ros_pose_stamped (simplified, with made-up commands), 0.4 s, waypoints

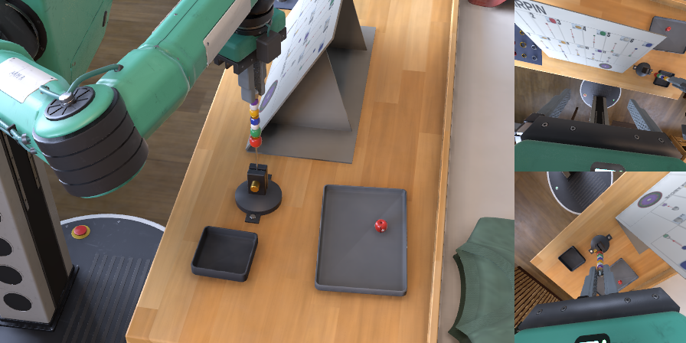R 455 -162 1085, 1 0 -100, 50 86 0, 13. L 420 81 1219, 0 0 -100, 0 -100 0, 110. Camera 652 -1160 1901, -14 70 -70, 99 16 -3
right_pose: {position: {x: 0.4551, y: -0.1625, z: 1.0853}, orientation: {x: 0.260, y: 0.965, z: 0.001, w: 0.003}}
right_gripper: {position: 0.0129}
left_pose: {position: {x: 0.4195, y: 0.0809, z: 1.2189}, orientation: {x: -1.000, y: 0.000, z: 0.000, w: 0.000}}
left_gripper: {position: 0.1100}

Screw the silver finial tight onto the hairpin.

right_pose: {position: {x: 0.4559, y: -0.1634, z: 1.0854}, orientation: {x: 0.656, y: 0.755, z: 0.005, w: 0.002}}
right_gripper: {position: 0.0005}
left_pose: {position: {x: 0.4198, y: 0.0807, z: 1.2189}, orientation: {x: -1.000, y: 0.000, z: 0.000, w: 0.000}}
